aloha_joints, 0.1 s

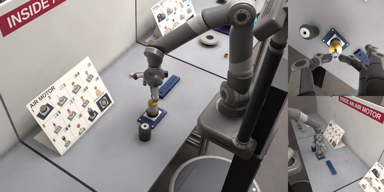R joints 35 5 57 129 -21 56 59, 418 132 162, 0 1 -100, 66 -75 0, 17, tips 0 -23 158, 30 97 176, 0 18 160, -30 94 176. Torso joints 750. Base. Camera -190 1100 1311, 40 -58 -71, -82 -57 1
[0.606, 0.092, 0.991, 2.244, -0.361, 0.985, 1.034, 0.11, 0.000, -0.023, 0.158, 0.030, 0.097, 0.176, 0.000, 0.018, 0.160, -0.030, 0.094, 0.176, 0.750, 0.000, 0.000, 0.000]

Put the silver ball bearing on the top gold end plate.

[0.652, 0.122, 1.048, 2.253, -0.396, 0.964, 1.078, 0.02, 0.000, -0.015, 0.154, 0.030, 0.096, 0.176, 0.000, 0.006, 0.154, -0.030, 0.095, 0.176, 0.750, 0.000, 0.000, 0.000]
